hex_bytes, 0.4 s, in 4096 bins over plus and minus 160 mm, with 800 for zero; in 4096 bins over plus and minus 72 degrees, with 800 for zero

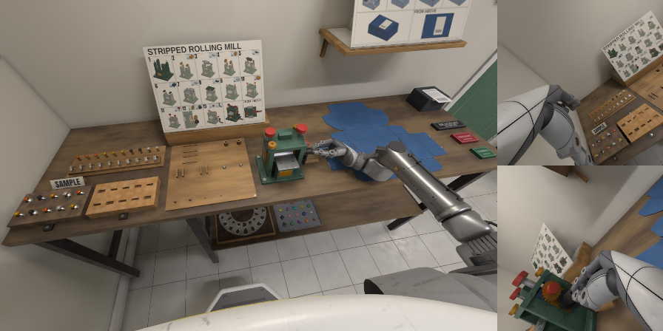R 244 524 487, -99 0 -17, -17 9 98, 0, tips 18 44 134, 25 55 135, 7 53 135, -11 44 66. L -569 153 220, 0 100 0, 16 0 -99, 104, tips 9 10 133, 25 -112 135, 6 -113 135, -11 -113 131. Base. Head -9 51. Camera 599, 0 78 62, 100 0 0

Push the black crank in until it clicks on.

7FA801874800800800FFF8198CB7A57E379B7D77F27A87CF80080C7D98118007F98008008000008008008008008008008008008008008008008007FD7FF800800
